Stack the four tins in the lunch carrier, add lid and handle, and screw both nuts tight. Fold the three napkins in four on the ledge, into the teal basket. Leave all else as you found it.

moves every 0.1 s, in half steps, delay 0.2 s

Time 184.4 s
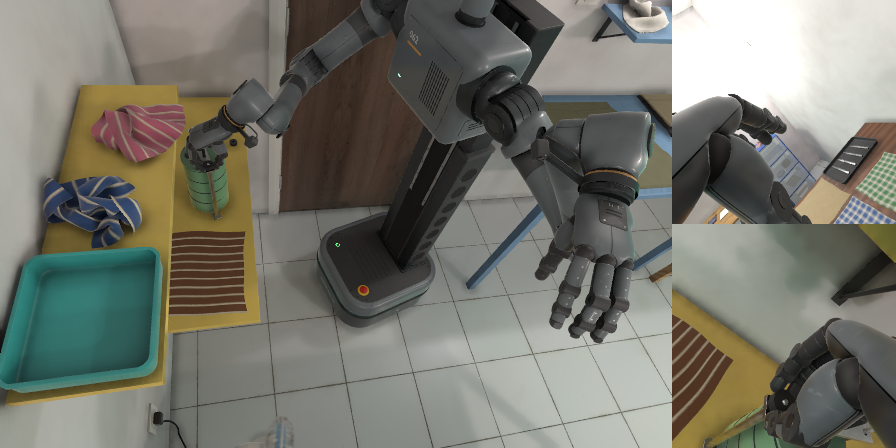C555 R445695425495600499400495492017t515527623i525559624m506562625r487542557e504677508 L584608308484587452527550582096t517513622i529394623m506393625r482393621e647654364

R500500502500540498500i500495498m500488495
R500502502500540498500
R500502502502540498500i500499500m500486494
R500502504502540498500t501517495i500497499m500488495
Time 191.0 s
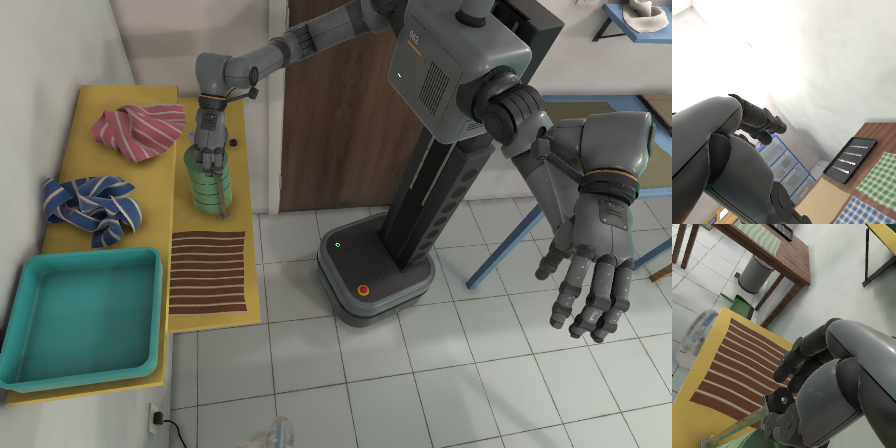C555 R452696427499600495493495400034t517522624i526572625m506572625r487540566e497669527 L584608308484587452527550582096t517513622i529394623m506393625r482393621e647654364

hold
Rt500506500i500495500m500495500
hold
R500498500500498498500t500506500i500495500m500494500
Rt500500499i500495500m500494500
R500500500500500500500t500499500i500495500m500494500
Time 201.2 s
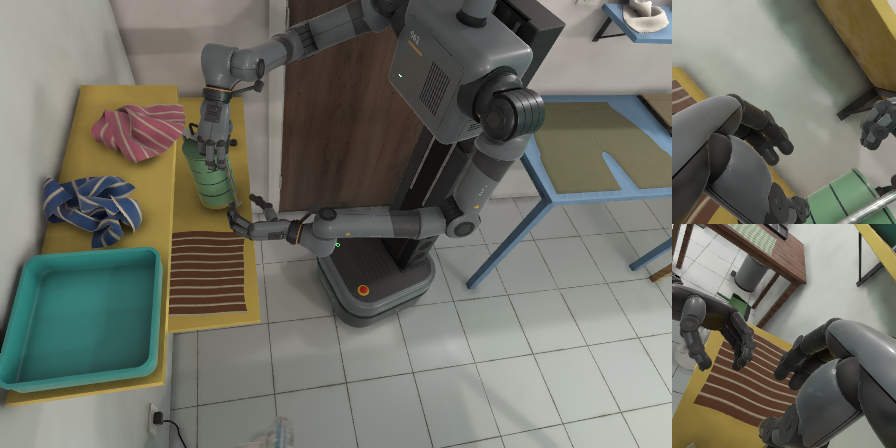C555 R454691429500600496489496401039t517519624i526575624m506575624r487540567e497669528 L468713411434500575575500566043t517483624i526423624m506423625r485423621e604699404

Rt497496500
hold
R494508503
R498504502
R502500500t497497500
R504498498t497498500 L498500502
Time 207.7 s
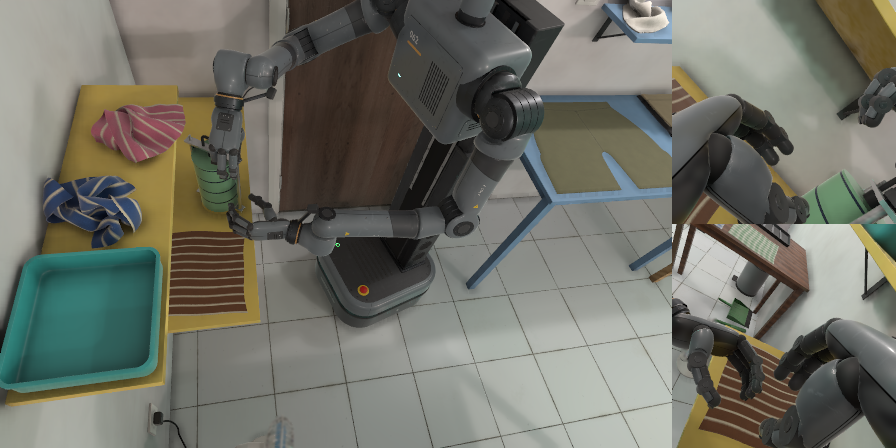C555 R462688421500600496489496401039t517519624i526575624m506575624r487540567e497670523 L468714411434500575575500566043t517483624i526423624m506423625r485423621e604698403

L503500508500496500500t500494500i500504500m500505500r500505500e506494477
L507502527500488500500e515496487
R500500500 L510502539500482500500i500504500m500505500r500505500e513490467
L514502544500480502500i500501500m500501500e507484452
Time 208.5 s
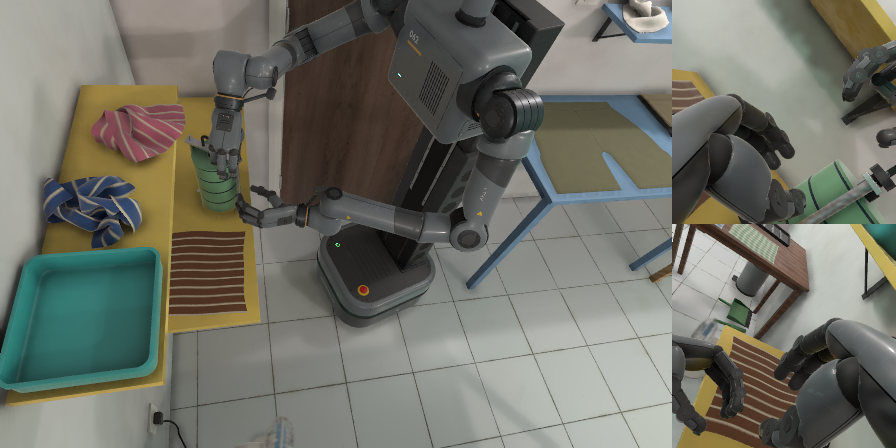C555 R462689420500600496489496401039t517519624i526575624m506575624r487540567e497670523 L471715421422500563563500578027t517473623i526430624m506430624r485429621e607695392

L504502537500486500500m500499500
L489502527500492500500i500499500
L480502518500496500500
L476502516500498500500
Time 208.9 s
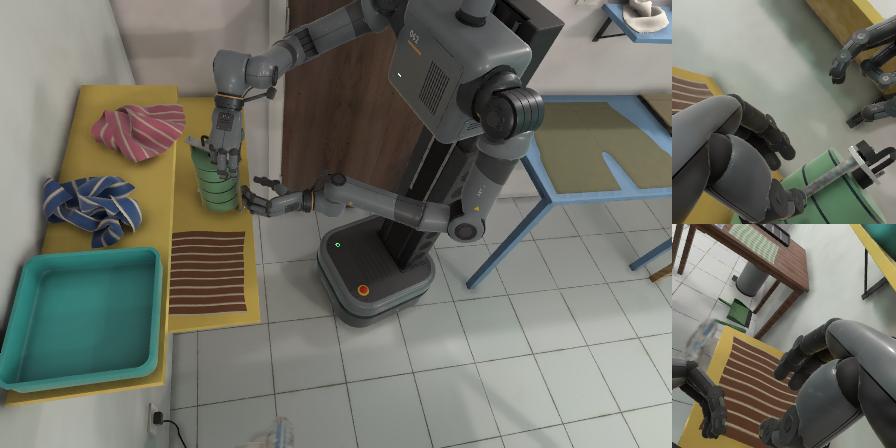C555 R462688421500600495489496401039t517519624i526575624m506575624r487540567e497670523 L471716429415500553553500585031t517477624i526430625m506429624r485429621e608698402

L476502516500498500500
L478500516500498500500e472500503
L478500516500498500500e468498497
L477502514500498500500e468496497
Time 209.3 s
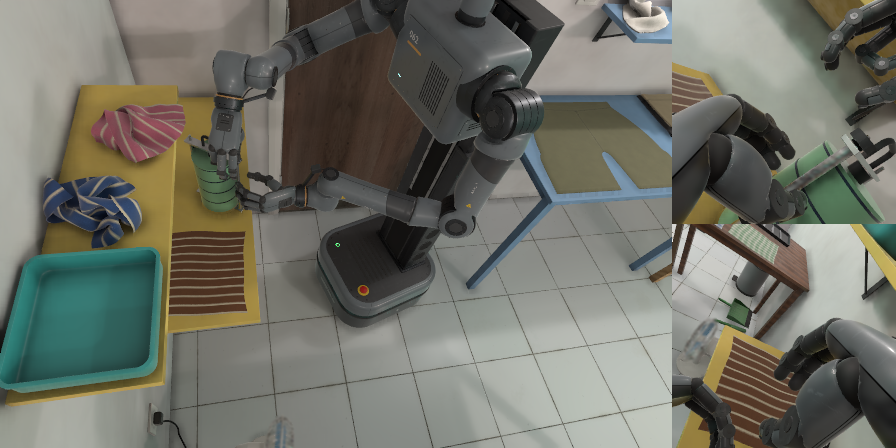C555 R462688420500600496489496401039t517519624i526575624m506575624r487540567e497670523 L466716433414500551551500586031t517477624i526429625m506429624r485429621e602698404

L481500512e474496499
L491500507500498500500
hold
hold
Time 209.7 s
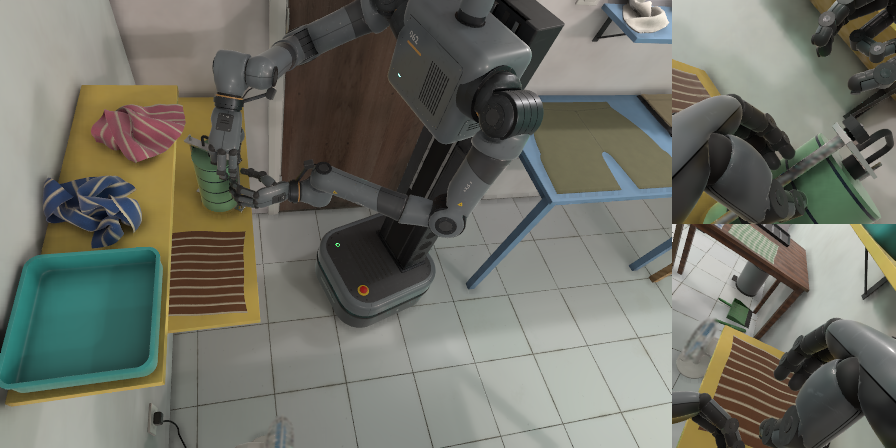C555 R462689420500600496489496401039t517519624i526575624m506575624r487540567e497670523 L462716435414499550550500586031t517477624i526429625m506429624r485429621e597698404

hold
hold
hold
L502500496
hold
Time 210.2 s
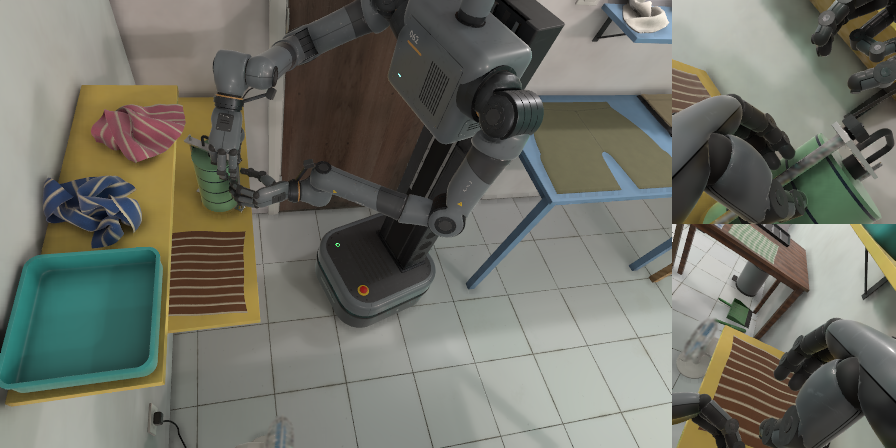C555 R462689420500600496489496401039t517519624i526575624m506575624r487540567e497670523 L463716435413500550550500587031t517477624i526429625m506429624r485429621e597698404

hold
hold
L496500504t500497500i500503500m500502500r500503500
L493500505t500494500i500505500m500505500r500505500
Lr500505500
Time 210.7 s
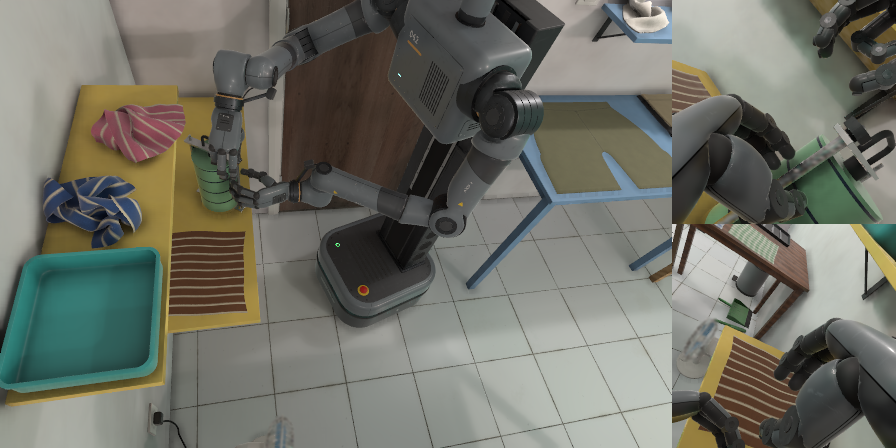C555 R462688420500600496489496401039t517519624i526575624m506575624r487540567e497670523 L463716434413500550550500587031t517477624i526429625m506429624r485429621e597698404

Lt500495500i500505500m500505500r500505500
Lt500496500i500505500m500505500r500505500
Lt500496500i500505500m500505500r500505500
Lt500496500i500505500m500505500r500505500
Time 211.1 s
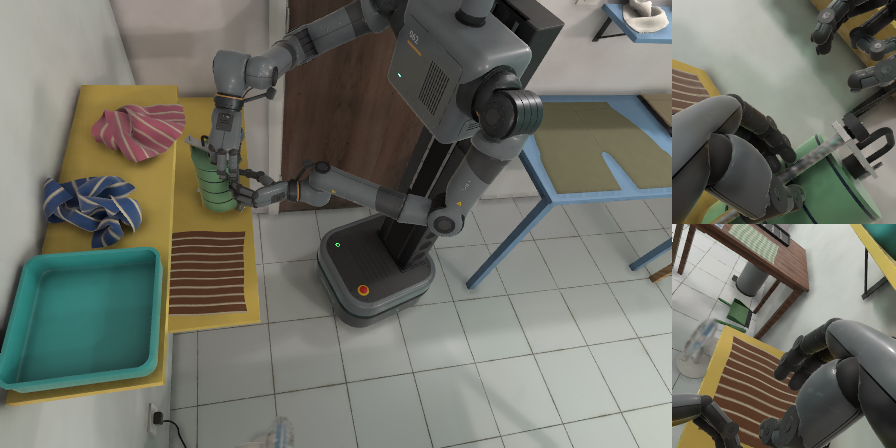C555 R462688420500600496489496401039t517519624i526575624m506575624r487540567e497670523 L462716435413500550550501587019t517471624i525435625m506435624r486435621e597698404

Lt500496500i500505500m500505500r500505500
Lt500496500i500505500m500505500r500505500
Lt500495500i499506500m500505500r501506500
Lt500495498i500503499m500501499r500502499
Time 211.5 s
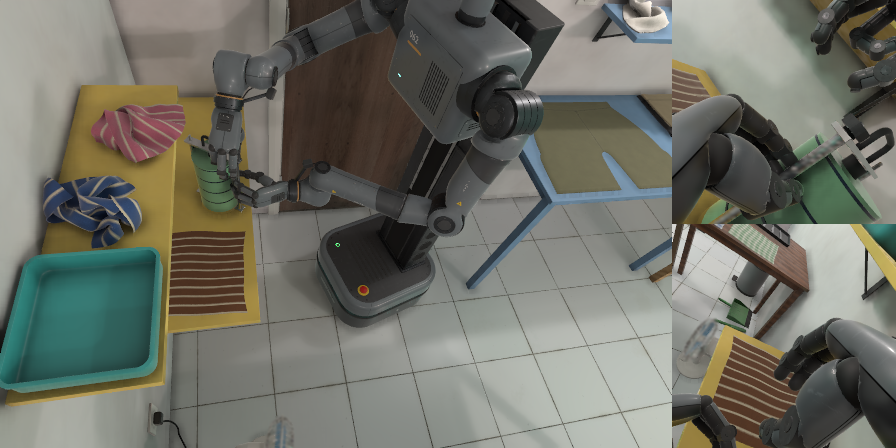C555 R462688420500600496489496401039t517519624i526575624m506575624r487540567e497670523 L462716435413500550550500587009t517466624i525441625m506441625r486441621e597698404

Lt501484494i499508496m500503498r500504498
Lt503473488i499513493m500506496r500505498
Lt504471487i499516493m500508496
Lr500505498
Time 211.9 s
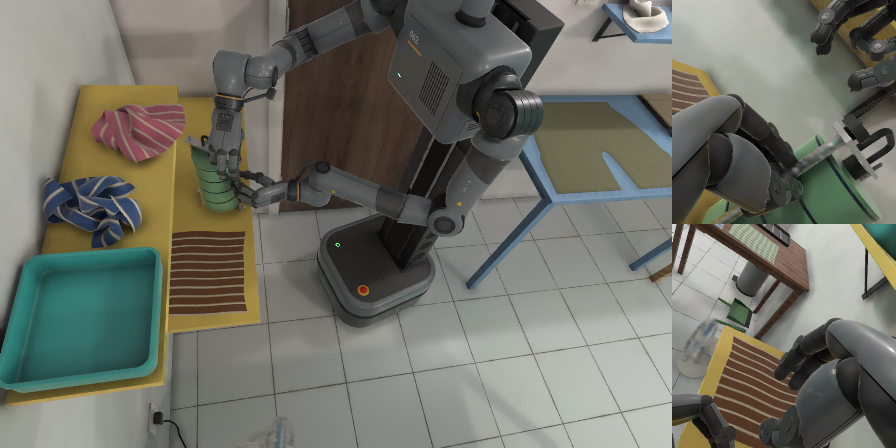C555 R462689420500600496489496401039t517519624i526575624m506575624r487540567e497670523 L462716435413500550550501587005t517465623i524443624m506443624r487443621e597698404

Lt504473488r500506497
hold
R498496500 L500500498502502498500
R496494500 L500500496502504498500
R496494500 L499500492500506500500
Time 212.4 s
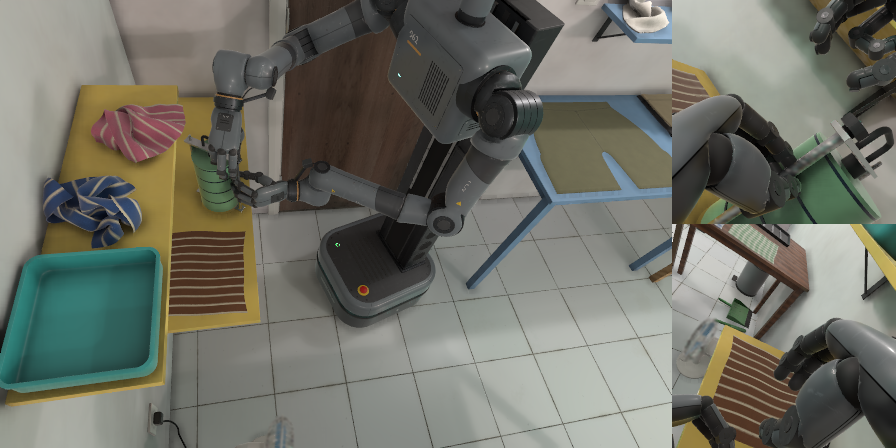C555 R462688420500600496489496401039t517519624i526575624m506575624r487540567e497670523 L462716435414500550550500586004t517464623i524444624m506443624r487443621e597698404

R496494500 L497500490500508500500
R494494499 L497500490500508500500r500504498
R494496499 L495498489500508500500
R494496501 L495498489500508500500
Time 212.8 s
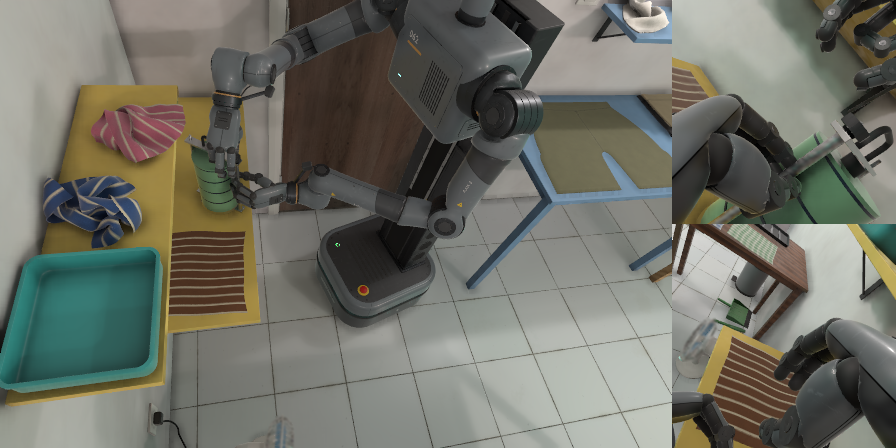C555 R461687420500600495489495401039t517519624i526575624m506575624r487540567e496669523 L462716434416500554554500584003t517464623i524444624m506443624r487443621e596697402

R494498501 L493500489500510500500
R494498503500502500500 L493500491502510500500
R494500503500504500500 L493500489502510500500
R494500503 L495500487500510500500
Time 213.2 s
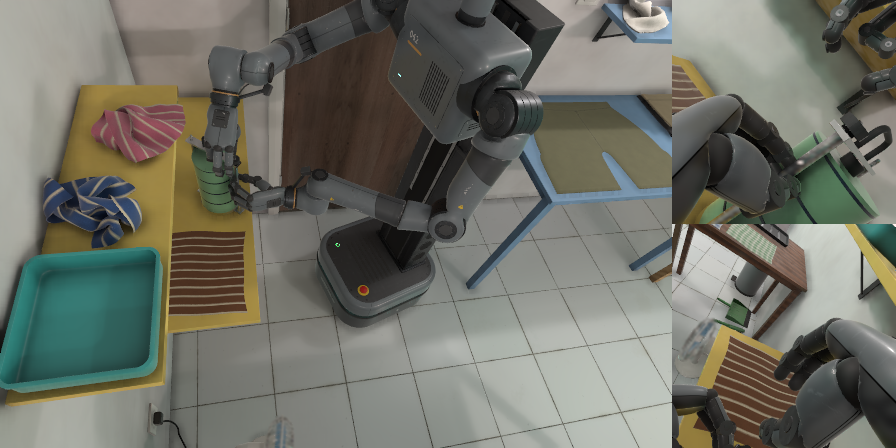C555 R459686421500600495489496401039t517519624i526575624m506575624r487540567e496668523 L460716433420500561561500580000t517458621i524447623m506447622r487444620e595696398

R494500503500502500500 L493500487500510500500
R494500503500504500500 L491500487500510500500
R492502503 L491500489500512500500
R492502503500502500500 L491500489500512500500
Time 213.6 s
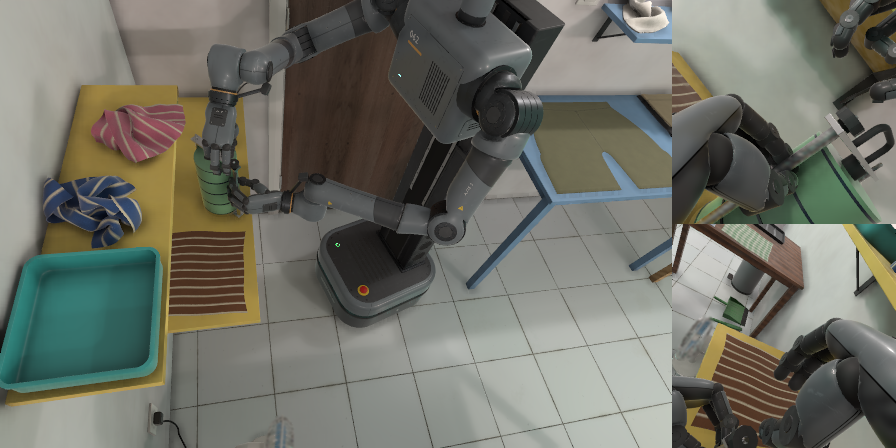C555 R458686422500600495486495401039t517519624i526575624m506575624r487540567e496668523 L460716431425499566566500575000t517458621i524447623m506447622r487444620e594695396

R492502503500504500500 L491500489500512500500t504479491m500503500r500504499
R493502505 L491500491498512500500
R493502505500504500500 L491500491498512498500
R494500503 L489500493500512498500
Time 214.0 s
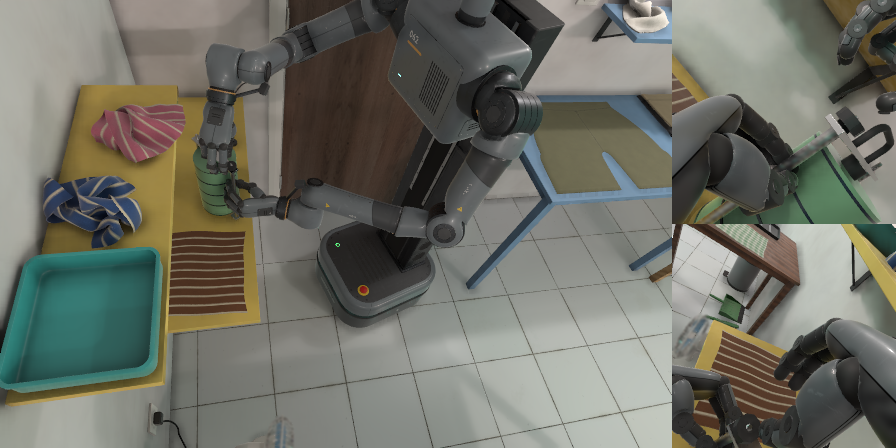C555 R456687422500600496484496401039t517519624i526575624m506575624r487540567e496668524 L458716429432499573573500568000t517458622i524448623m506448622r487445620e592693392

R492500503500502500500 L489500493500510500500t505478490i499513495r500504498
R492500503500502502500 L488500495500512500500
R494502503500504500500 L488500495500512500500
R493502505500504500500 L490500497500510500500
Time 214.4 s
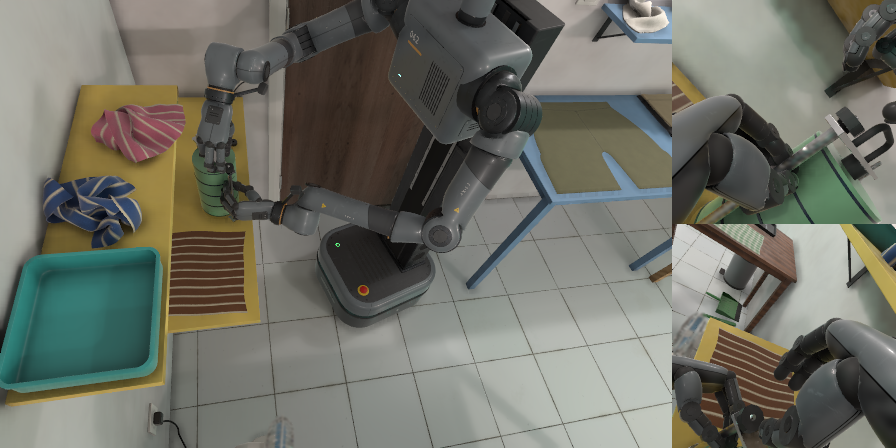C555 R455687423499600495482495402039t517519624i526575624m506575624r487540567e496668524 L457716427438500578578500562000t517459622i524448623m506448622r487446620e587688385

R493500505 L490500497500510500500
R494502503500502500500 L490500497500512500500
R496504504 L490498497500510500500t504477489
R498508502 L490498497498510500500
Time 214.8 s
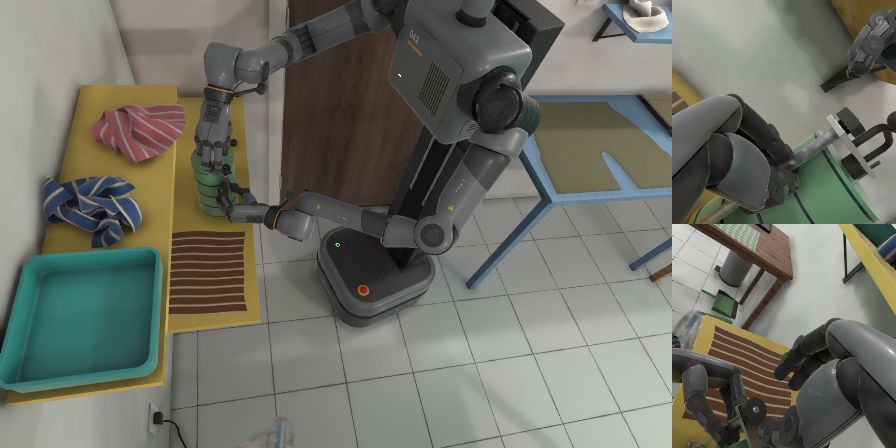C555 R454687424499600495480495402039t517519624i526575624m506575624r487540567e496668525 L456716426443499582582500557000t517459622i524448623m506448622r487446620e582684380

R500508502 L492498499498510500500
R500508500 L492498499500508500500
R500508500 L494500499500508500500
R502510500 L494498499500508500500
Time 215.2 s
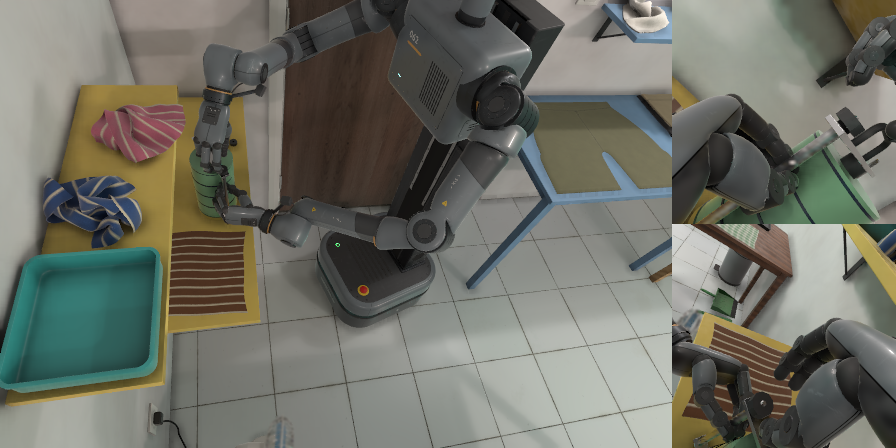C555 R453689424499600496480496402039t517519624i526575624m506575624r487540567e496669525 L454716425449499586586500551000t517459622i524448623m506448622r487446620e575677376

R502508502 L494498499498506500500
R500504502
hold
R500500500
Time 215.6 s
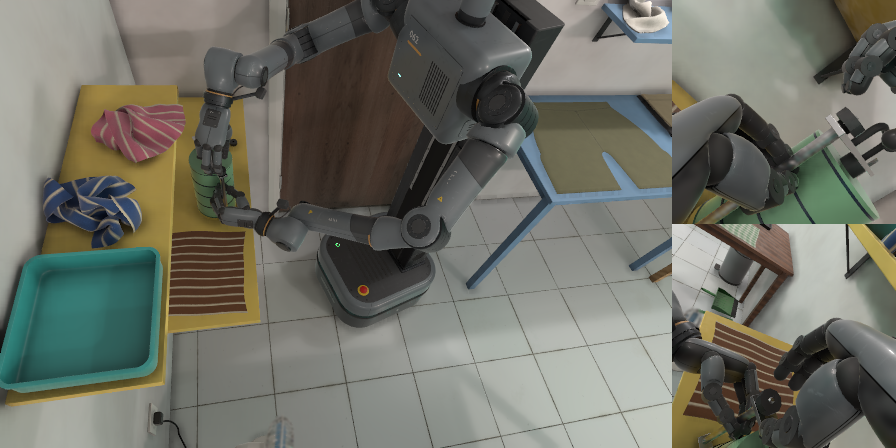C555 R453690424499600496480495402039t517519624i526575624m506575624r487540567e497669525 L453716424453499588588500547000t517459622i524448623m506448622r487446620e572675376

hold
R502502498t500502500i500498500m500498500
R505508494t500504500
R505514488500502500500t500502500
R503516490t500505499i500498500m500498500
R502516498t500499500i500500501m500499500
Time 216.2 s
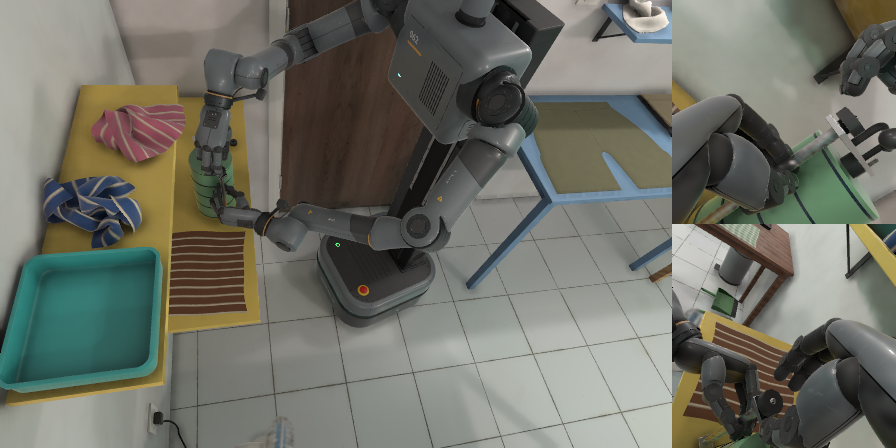C555 R454692423499600496480495402035t517521624i526573624m506573624r487540567e497670524 L453716424453499588588500547000t517459622i524448623m506448622r487446620e572675376

R502514502i500501500
R500512502i500501500
R500506500
hold
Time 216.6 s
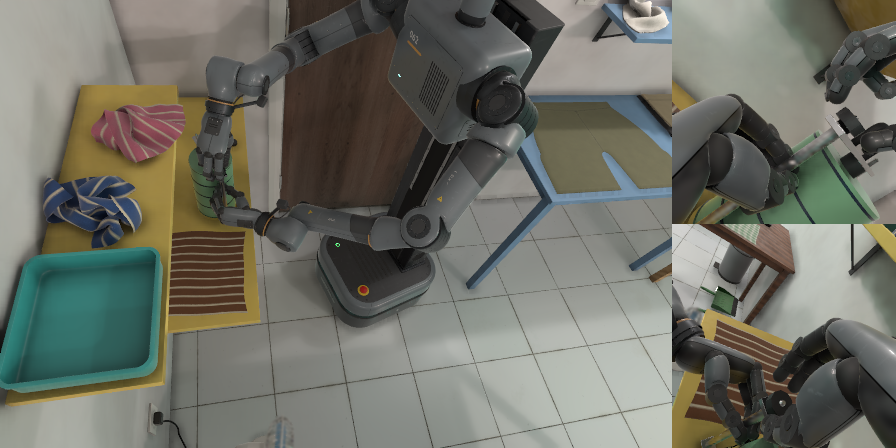C555 R454695422499600496479496402035t517521623i526573625m506572624r487540567e498671524 L453716424453499588588500547000t517459622i524448623m506448622r487446620e572675376

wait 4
R502498502 Lt506477489m500501500r500504498
hold
hold
hold
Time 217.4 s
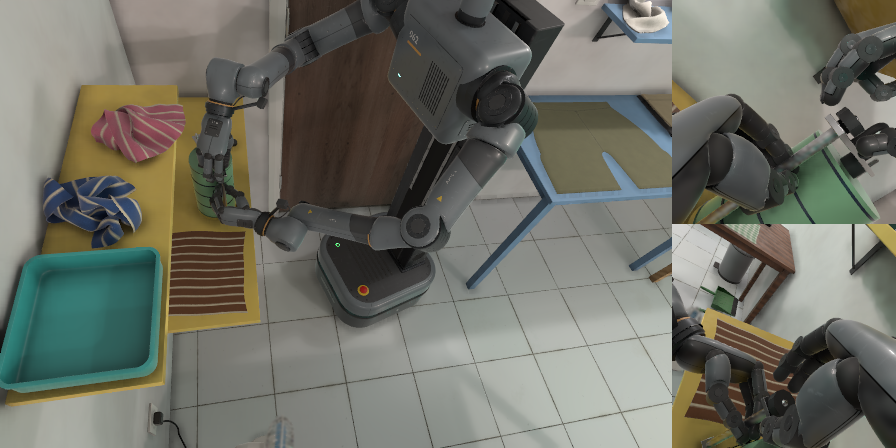C555 R454695422499600496479495402035t517521624i526573625m506572624r487540567e498671524 L453716424453499588588501547000t517459622i524448623m506448622r487446620e572675376

Rt500505500i500495500m500496500
hold
Rt500505500i500495500m500496500
Rt500504500i500495500m500496500
Rt500504500i500495500m500496500
Rt500499500i499495500m500496500
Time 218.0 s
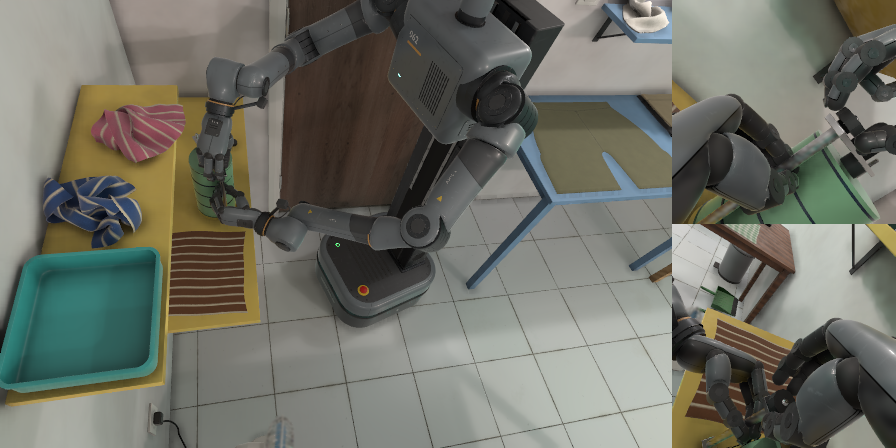C555 R454695422499600496479496402026t517525624i525568625m506568624r487540567e498671524 L453716424453499588588501547000t517459622i524448623m506448622r487446620e572675376

Ri499495500m500496500
Ri499495500m500496500
Ri499494500m500495500
Rt500501500i500498500m500499500
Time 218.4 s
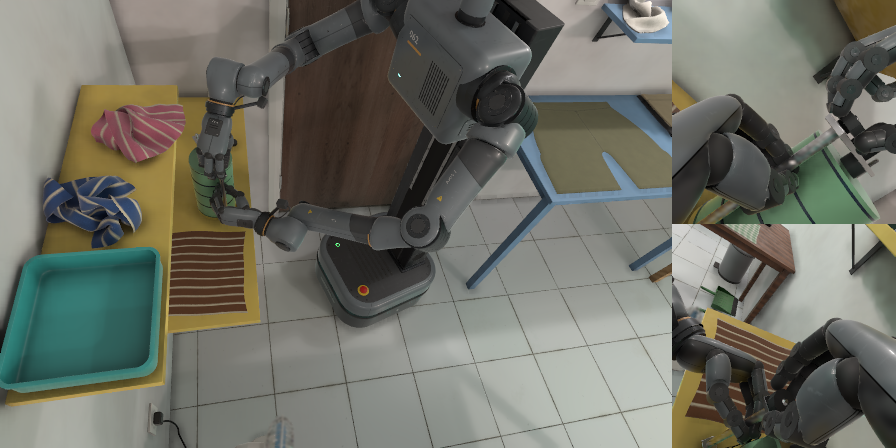C555 R454695422499600496479496402021t517525624i525562625m506564624r487540567e498671524 L453716424453499588588501547000t517459622i524448623m506448622r487446620e572675376

R500500500500508500500t501513497i500495498m500496498r500500499
R500500502500516500500t502524493i499490495m500491495r500500497
R502500502500518502500t502524493i499489496
R500498500500518502500t502521494m500490496r500500497
